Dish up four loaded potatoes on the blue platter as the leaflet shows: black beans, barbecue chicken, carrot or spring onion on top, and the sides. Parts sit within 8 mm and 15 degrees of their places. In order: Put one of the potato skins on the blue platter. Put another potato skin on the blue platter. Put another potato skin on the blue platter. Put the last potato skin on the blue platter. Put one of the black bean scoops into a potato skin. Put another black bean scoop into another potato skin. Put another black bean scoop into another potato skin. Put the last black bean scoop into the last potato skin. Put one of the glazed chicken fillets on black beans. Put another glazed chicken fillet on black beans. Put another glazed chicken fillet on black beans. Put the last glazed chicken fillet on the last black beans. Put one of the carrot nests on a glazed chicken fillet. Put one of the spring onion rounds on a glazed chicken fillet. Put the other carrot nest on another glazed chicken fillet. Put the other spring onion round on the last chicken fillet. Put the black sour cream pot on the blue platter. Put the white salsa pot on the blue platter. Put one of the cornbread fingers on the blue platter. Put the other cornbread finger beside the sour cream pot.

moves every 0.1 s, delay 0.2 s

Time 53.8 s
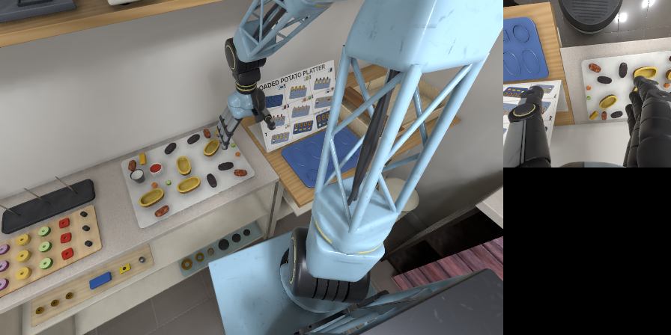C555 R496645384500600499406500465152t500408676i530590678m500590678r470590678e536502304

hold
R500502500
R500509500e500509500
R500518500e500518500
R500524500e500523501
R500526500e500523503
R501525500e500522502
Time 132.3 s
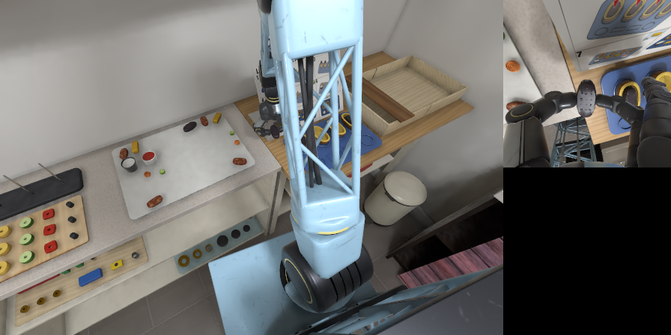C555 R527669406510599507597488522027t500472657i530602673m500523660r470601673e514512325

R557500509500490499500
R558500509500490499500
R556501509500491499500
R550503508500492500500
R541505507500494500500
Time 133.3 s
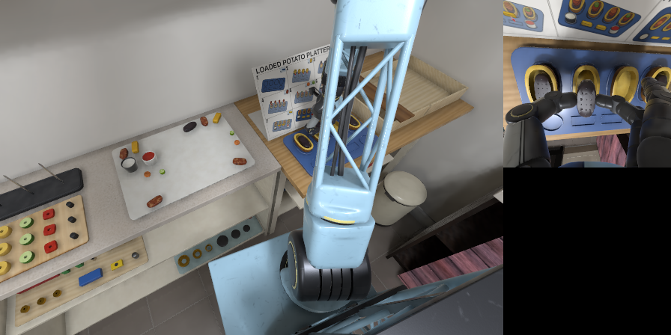C555 R573672413509599510587487547027t500472657i530602673m500523660r470601673e539515335

R500500499
hold
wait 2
R500506501i500501499r500501499
R500512502
R500513502
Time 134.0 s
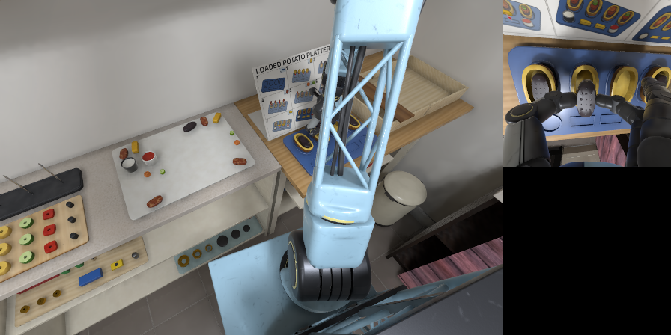C555 R573672413510599510587487547027t500472657i530602673m500523660r470601673e539516336

R500509501m500497499
R500505499t500501500m500499500
R500503500t500499500i500499501m500501500r500499501
R500501500
Rt500499500
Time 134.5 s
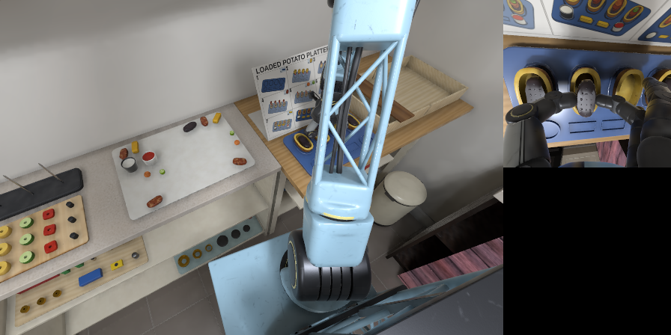C555 R573678414510599510587487547028t500472658i530603672m500523661r470602672e540518340

Rt500498500m500501500
Rt500496500m500503500
Rt500492500i500508495m500509499r500508495
Rt500494500i500515490r500515491
Rt500497500i500516489m500505500r500516490
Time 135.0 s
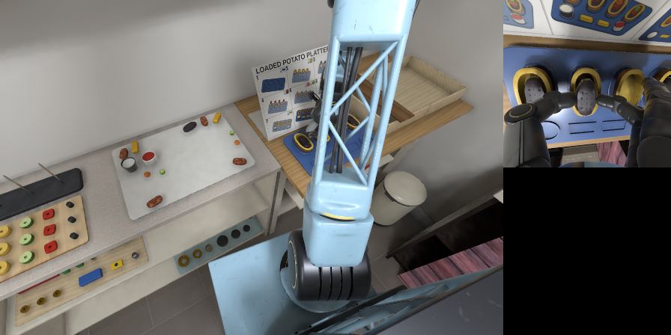C555 R573678414510599510587487547033t500469658i530602673m500526661r470601673e540518340

R500498500i500514490r500513490
R500491500i500510492r500509492
R497483499500501501500i500507494m500501500r500507494
R486479497500503501500r500505496
R474479494500505500500
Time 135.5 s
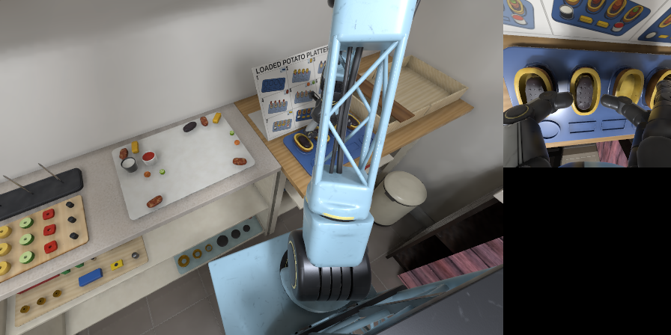C555 R573676414510599510587487547044t500465657i530621660m500532660r470619661e539517339

R459484491500508500500
R449490489500510501500
R445496488499511502500
R445499489500511503500
R445500489500511503500
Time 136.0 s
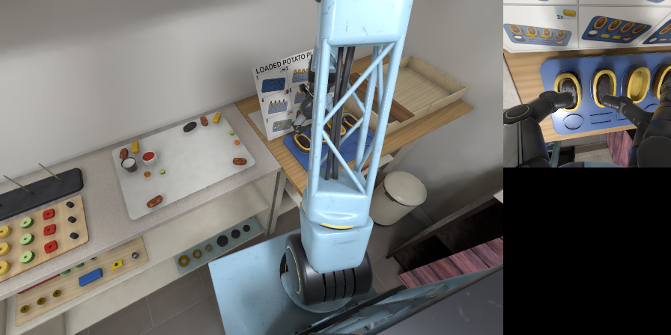C555 R558668410510599510592487536045t500465657i530625657m500533660r470625657e530512329

R445500490500511503500
R444500493500511502500
R444501495500510502500
R443500497501510503500
R444500499501511503500e481503495
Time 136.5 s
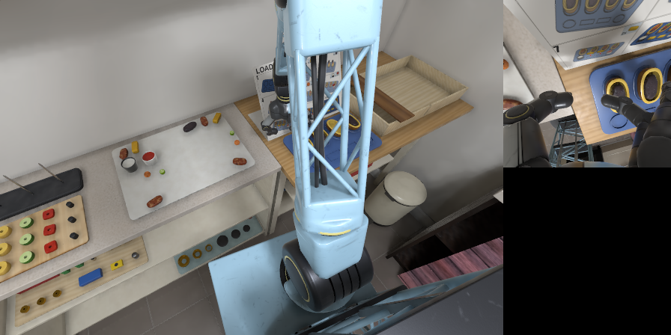C555 R529667405508599509598491516045t500465658i530625657m500533660r470625657e517511323

R444500502501511503500e479504498
R444501504501510503500
R444501506501510503500
R445500509501511502500
R446500512501511502500
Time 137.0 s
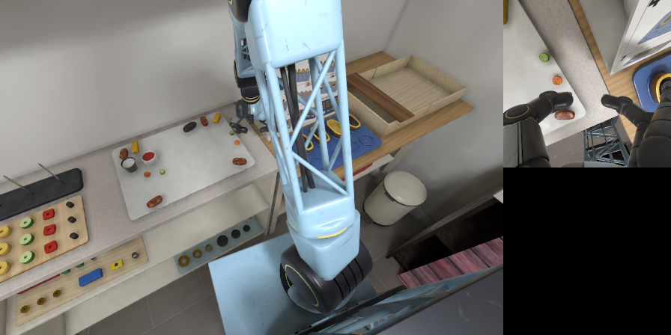C555 R497668406505599509600495495045t500465658i530625657m500533660r470625657e502514321

R445500513502510502500
R446500515502510503500
R447500517502511502500
R448500521501511502500
R447500521501510501500
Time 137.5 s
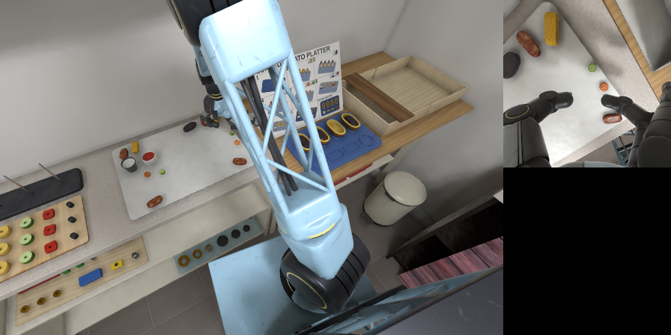C555 R471668412504599511597498477045t500465658i530625657m500533660r470625657e489519322

R448501522501511501500
R450503521501511501500
R456506519500509501500
R464508515500507501500
R476510510501505500500
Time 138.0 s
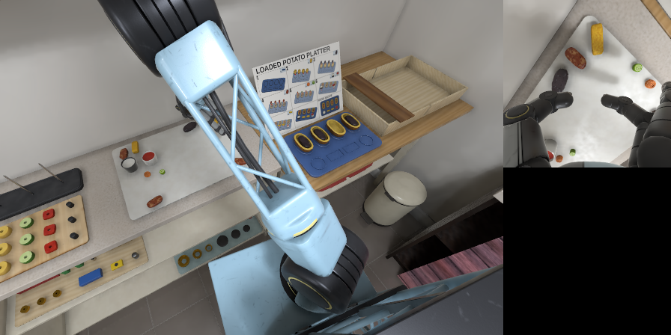C555 R444668423506599511591499458045t500465658i530625657m500533660r470625657e471532326

R486510506
R495507503501501501500
hold
hold
R500499499
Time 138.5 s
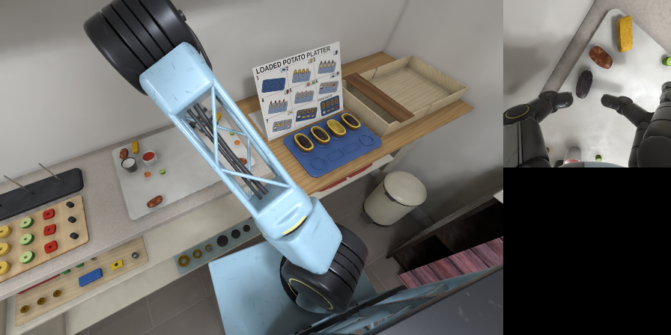C555 R433673427507599511587500450045t500465658i530625657m500533660r470625657e463541329

hold
hold
R500501500t500501500m500499500
R499505502
R499511503
R498518504499499500500m500499500
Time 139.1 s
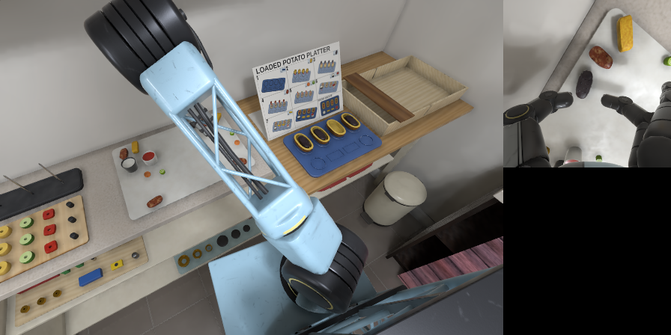C555 R433673427506599511587500450045t500465658i530625657m500533660r470625657e463540329

R498523504
R499524503500499500500
R500521501t500503500m500498500
R500514500t500506500m500495500
R500510500m500495500
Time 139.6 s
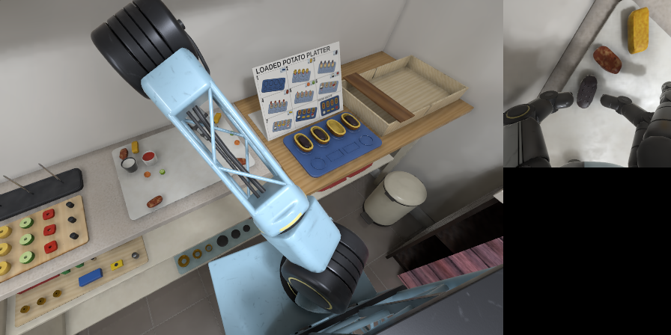C555 R432682429506599510587500451043t500466657i530625657m500532660r470625657e461546333

Rm500495500
R500501499t500503500m500495500
Rm500495500
Rt500498500m500499500
Rt500500499i500498502m500498499r500498502
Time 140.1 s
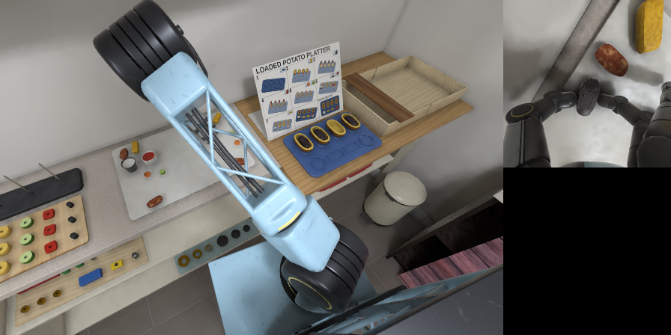C555 R432687429506599510587500452032t500471658i530625657m500526660r470625657e460548335

Rt500502499i500494505m500495498r500494505
Rt500504498i500493506m500494497r500493506
Ri500492506r500493506
R500499501t500505499i500492506m500494498r500492506
R500492500t500504499i500492506
R501483500i500492505m500495499r500492506
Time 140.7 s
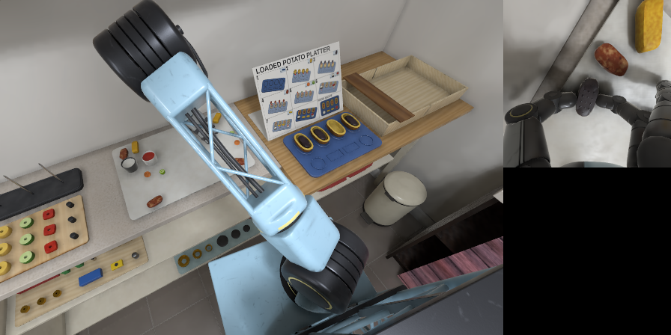C555 R432687429506599510588500452029t500472657i530618662m500523659r470622659e460548335

R504472498i500492505r500492506
R511466496500498500500i500492505m500496499r500492505
R525468490500495500500t500502499i500492505r500492505
R541475484500493499500i500493504r500492505e531466487
R550485480499492499500r500493504
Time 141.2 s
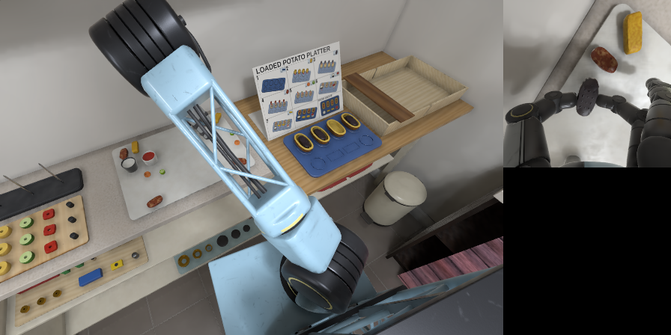C555 R434677428506599511588500452028t500472657i530606670m500524660r470611667e463542331

R552492478499491498500i500499500r500494504
R553498478499490497500
R553499478499490497500i500502499r500499501
R554500479499491497500
R554500480499491497500
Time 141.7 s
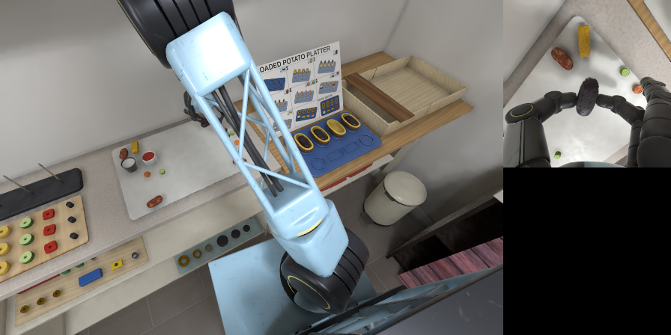C555 R457669418506599511594498467028t500472657i530600674m500524660r470602673e479526325

R554500481499491497500
R555499484499491497500
R556499487499491498500
R556500489499491498500
R557500492499491497500
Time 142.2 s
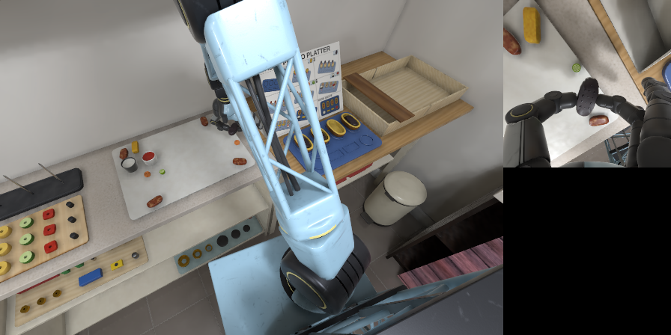C555 R486669408508599512598494483028t500472657i530602673m500524660r470601673e494517321

R556500494500491497500
R557500497500491497500
R558499501500491497500
R558500504500491497500
R557500507500491497500
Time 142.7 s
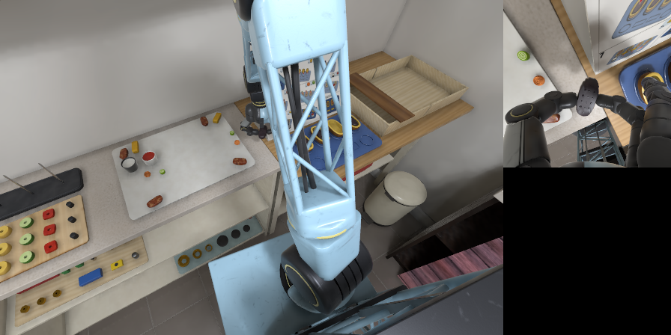C555 R518669404510599513599490502028t500472657i530602673m500524660r470601673e511511321

R556500509500491497500
R556499512500491498500
R555499515501491498500
R556499517501491498500
R555500517501490498500e526506516
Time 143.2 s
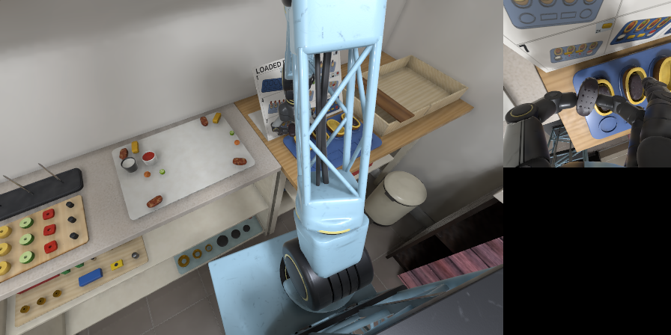C555 R544669408511598514597486518028t500472657i530602673m500524660r470601673e522511326

R554500517500490499500e521508518
R553500518500491500500e516510519
R551501518500491500500e517512519
R547503516501492499500e522511517
R541504513501493499500e525509514
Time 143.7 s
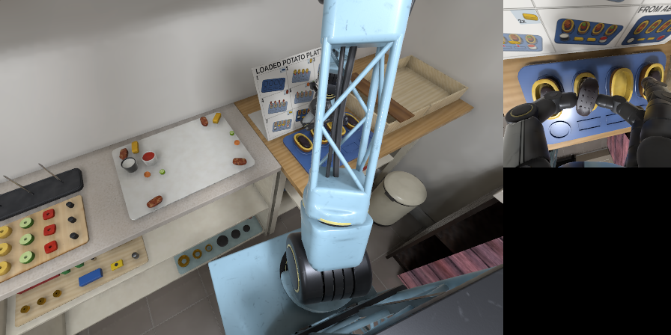C555 R575669418509598516592485536028t500472657i530602673m500524660r470601673e537516336

R529506509501495500500
R518509506501497500500
R509506503
hold
R500500499500500500500
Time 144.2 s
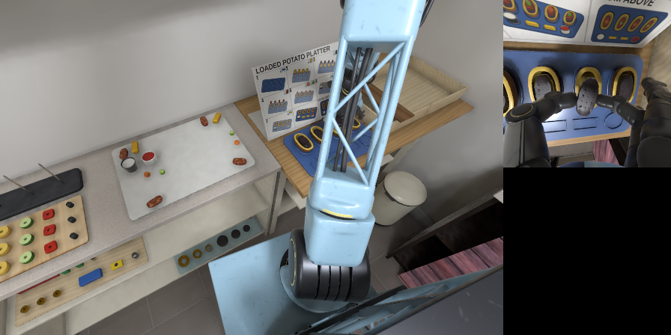C555 R591672423508598518588485544028t500472657i530602673m500524660r470601673e546520341

hold
R500500500
hold
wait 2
R500501500500498500500
R500502501500495500500
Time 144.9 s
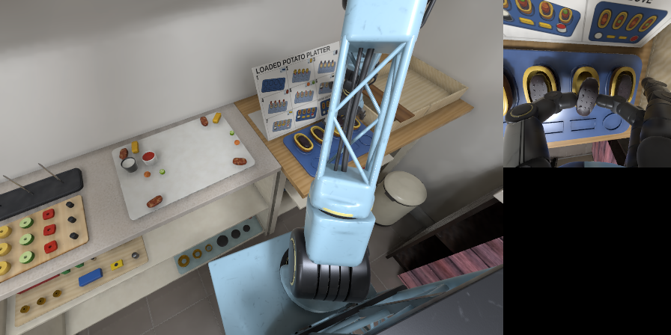C555 R592673424508598518588485545028t500472657i530602673m500524660r470601673e546520342

R501504501500491500500
R501505501500489500500
R501505500500489500500
R500505500500490500500
R500506500500494500500
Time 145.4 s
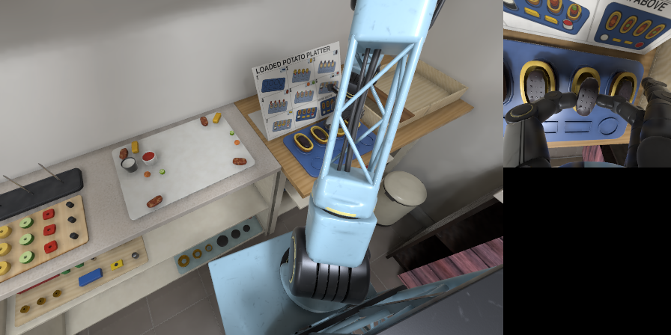C555 R592675424505598519580485558028t500472657i530602673m500524660r470601673e551521342

R500507500t500501500i500501500m500496498r500501499
R500506500i500501500m500499499r500501500
R500503500t500499500i500499500m500501500r500500501
Ri500499500r500499500
Rt500499500m500501500
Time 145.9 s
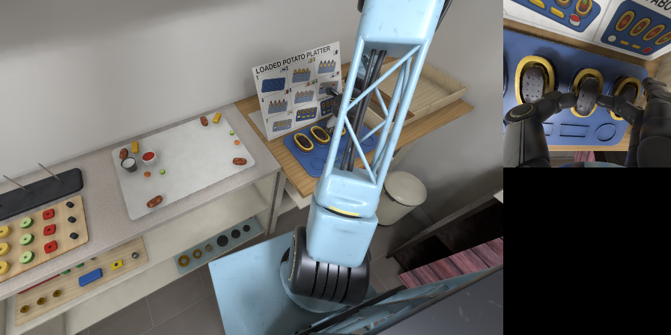C555 R592678424504598519577485562029t500472658i530603673m500524660r470603673e553522343

Rt500499500m500501500
Rt500496500m500503500
Rt500493500i500508496m500507500r500508496
Rt500495500i500514491r500516491
Ri500516489r500518488
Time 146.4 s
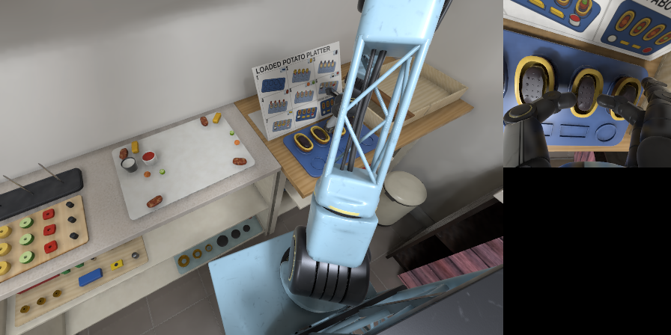C555 R592678424504598519577485562034t500469657i530602673m500527660r470601673e553522343

Ri500514489r500514490
Ri500510492r500505495
R500499500i500507495r500507494
R500491500r500505496
R498483499500499500500t500501501m500499500r500506494
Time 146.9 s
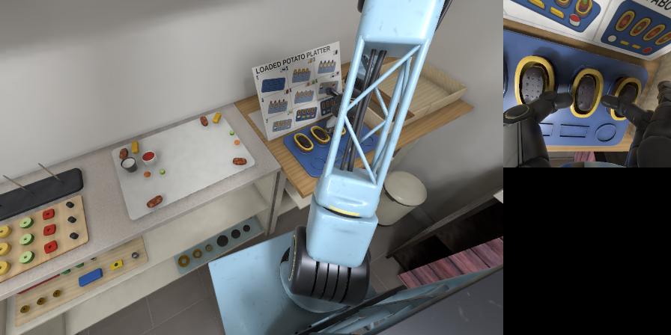C555 R592678424504598519577485562044t500465657i530622659m500532660r470618663e553522343

R488478493500496500500r500504496
R476479485499493500500
R464484477498489500500
R455490472497487500500
R451496469496486500500
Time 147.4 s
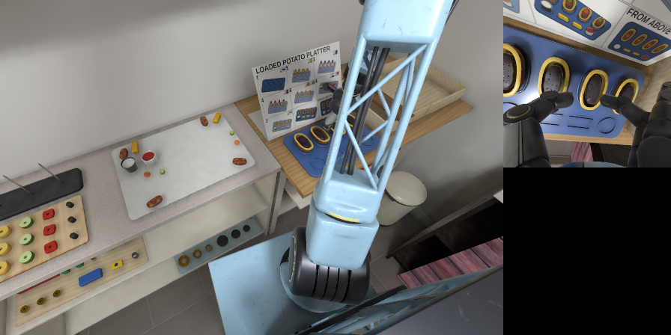C555 R583668419503598518571485569042t500466658i530624657m500532660r470624657e549515334

R449499469495485500500
R450501469495485500500
R450501470495485500500
R449501470495485500500
R449500470496485500500
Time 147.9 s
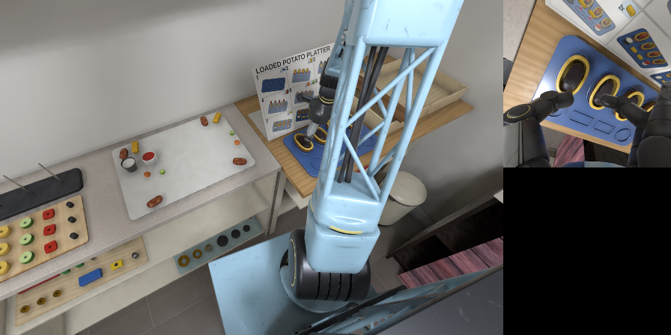C555 R560667404500599513552489584042t500466658i530624657m500532660r470624657e542510324

R449501471496485500500
R448500472496485500500
R446501474495486499500
R446501475495486499500
R445501479496486499500
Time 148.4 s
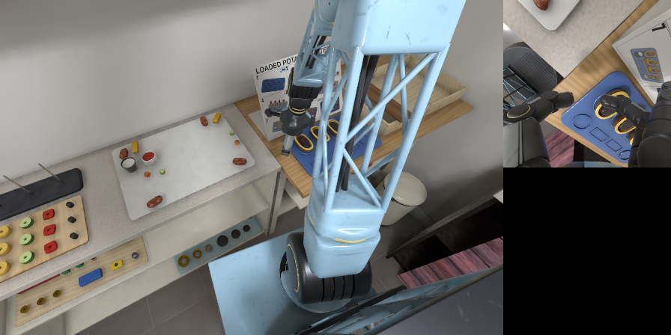C555 R533667389498600506528495596042t500466658i530624657m500532660r470624657e534506315

R444500483497485499500
R442500489497485499500
R443501495498486500500
R450504501499488501500
R459507505500490501500
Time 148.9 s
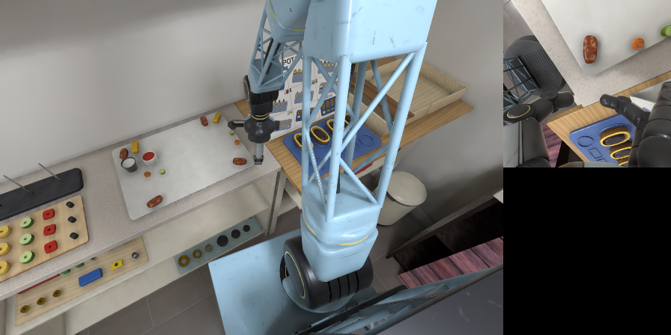C555 R501668380501600500499500600042t500466658i530624657m500532660r470624657e523506313

R473511505500493501500
R485513504
R496509501500499501500
hold
R500500500
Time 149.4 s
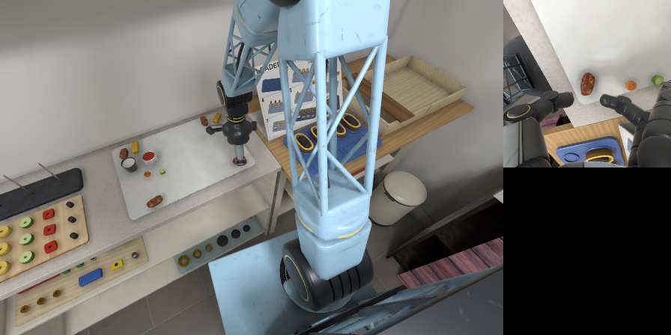C555 R488673381500600499488501599042t500466658i530624657m500532660r470624657e517509320

hold
hold
hold
R499508500t500501500m500499500
R497518500
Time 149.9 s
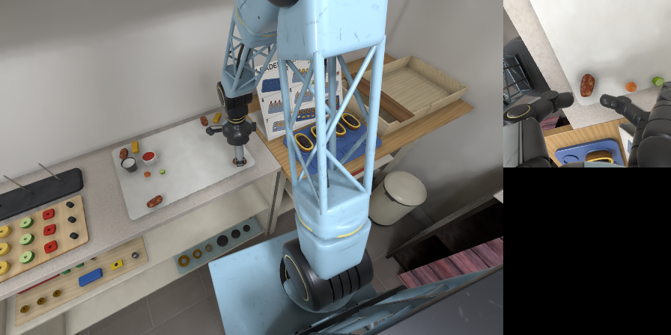C555 R488673382500600500488500599042t500466658i530624657m500532660r470624657e517509320

R497527500500501500500
R498530500t500502500m500498500
R499524499t500505500m500495500
R499516499t500505500m500495500
R500507499t500505500m500495500
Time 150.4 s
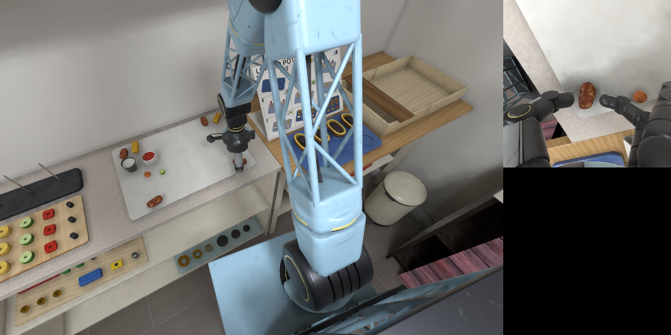C555 R487684381500600499489501599039t500467658i530624657m500530660r470624657e513514327

Rm500495500
Rt500503500m500495500
Rm500495500
Rt500503500m500495500
Rt500499499m500499499
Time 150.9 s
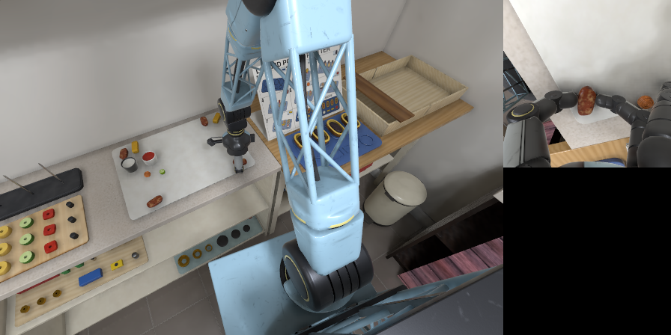C555 R487686381500600500489500599026t500473658i530624657m500522660r470624657e512516331

Rt500501499i500498502m500496498r500496503
Rt500503498i500493506m500494497r500493506
R500499500i500492507r500492506
R500492500t500504499i500491507m500494498r500492506
R501483500i500492506r500492506
R503472499500499500500i500492506m500495499r500492505
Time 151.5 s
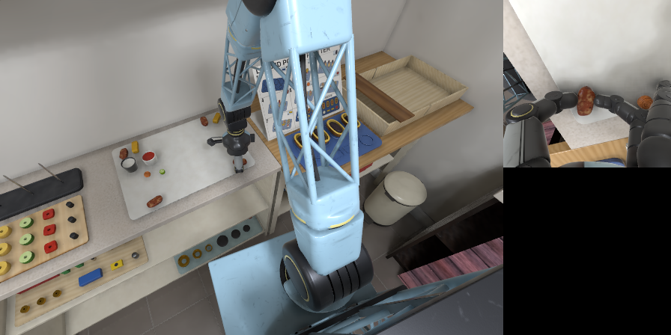C555 R487686381500600500489500599023t500473657i530618663m500520659r470616664e512515329

R508465499500497500500i500492505r500492505
R523467499500491500500i500493505r500492505
R538474499501485500500t500503499i500496502r500493504
R546484499501482500500i500497502m500496498r500493504
R548492498501481500500i500499500r500494504
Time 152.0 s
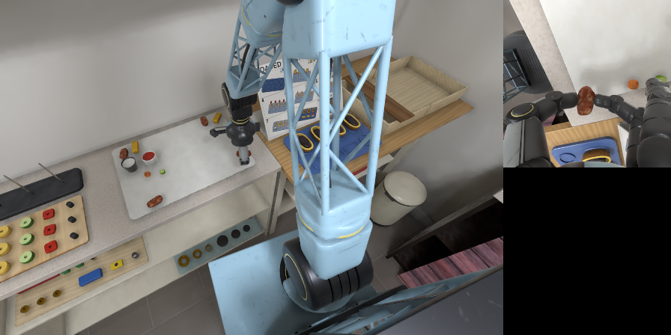C555 R494672381500600501481499598023t500474657i530607671m500520660r470605670e519509319

R548497500501481500500i500498501r500496502
R548499502502481500500
R548499505502481500500i500497501
R548498506502481500500r500501500
R547498509501481501500i500498501
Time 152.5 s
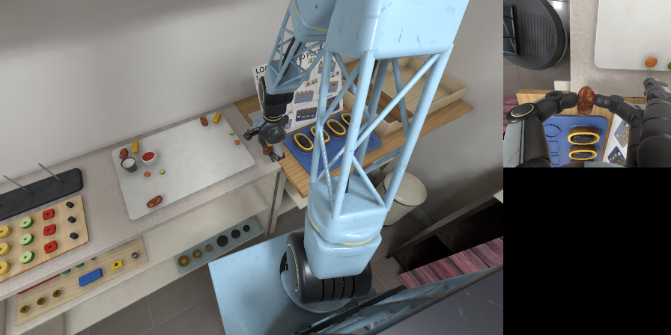C555 R520668382497600504445495584023t500474657i530603672m500520660r470598674e535505312

R546499512501482501500i500498501r500501500
R546499515501482501500
R545499517502481501500
R544498519502481501500
R543499521501481501500
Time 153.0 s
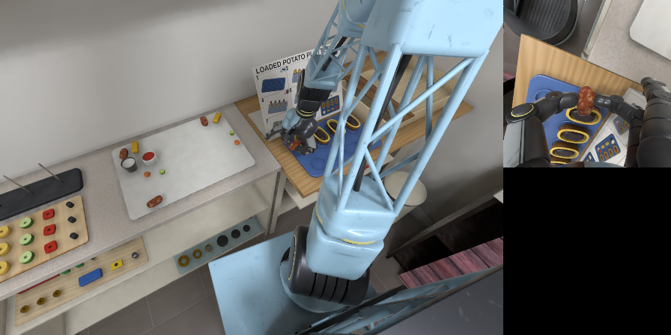C555 R542667387493600504423492563023t500474657i530601674m500520660r470600674e544505314

R543499523501481501500
R542499524501481501500
R541498525501482501500
R539498527501482501500
R539499528501481502500e534516516
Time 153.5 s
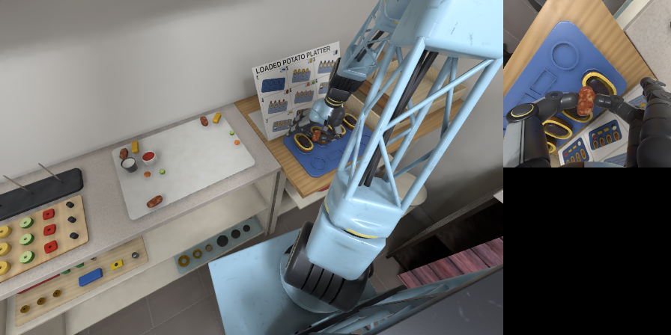C555 R566667400489599503405488530023t500474657i530600674m500520660r470600674e561511322

R539499528501481502500
R539499529500482501500
R537498529500482501500
R537499530500481501500
R538499529500481500500
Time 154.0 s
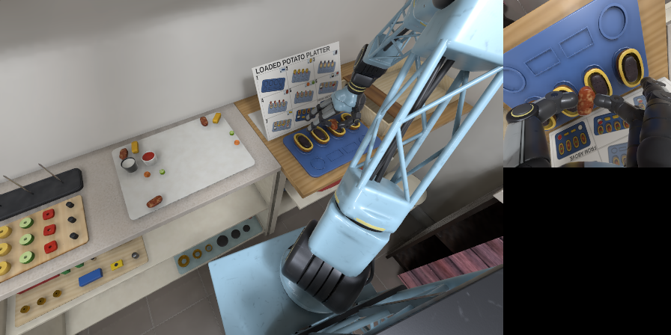C555 R584666413485599499401485499023t500474657i530600674m500520660r470600674e575518329

R537500529500481499500
R536501529501482499500
R533503526501484500500
R527504521500487500500
R519507515500491499500
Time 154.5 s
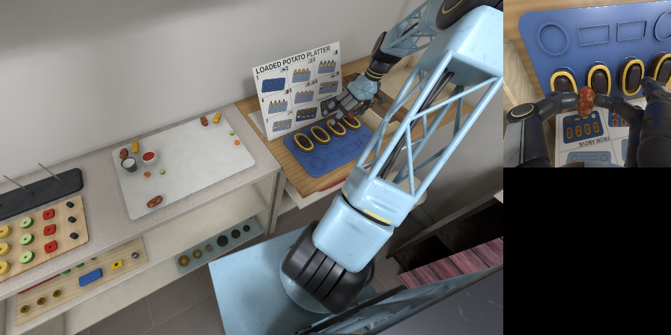C555 R603666428485599494407484466023t500474657i530600674m500520660r470600674e588530338

R512508510501494499500
R506505505
hold
R500499500
hold
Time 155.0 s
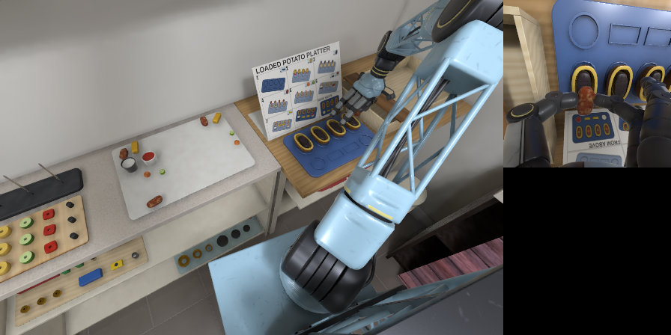C555 R611669434486599493412484454023t500474657i530600674m500520660r470600674e595539344

R500500499500499500500
hold
R500500500
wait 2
R500503498500497500500
R500507496500494500500
